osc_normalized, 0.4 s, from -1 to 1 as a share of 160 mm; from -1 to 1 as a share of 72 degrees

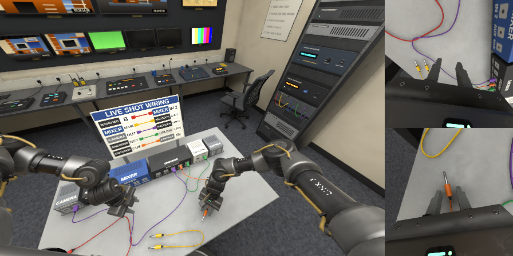R 348 -47 17, -34 16 -93, 43 90 0, 35. L 307 296 130, 8 -15 -98, 99 -9 10, 35. Base. Camera 134 8 799, 74 7 -67, 9 -100 0

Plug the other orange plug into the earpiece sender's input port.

[0.000, 0.001, 0.004, 0.000, 0.000, 0.000, 1.00, 0.000, 0.000, 0.000, 0.000, 0.000, 0.000, 0.36, 0.000, 0.000, 0.000]
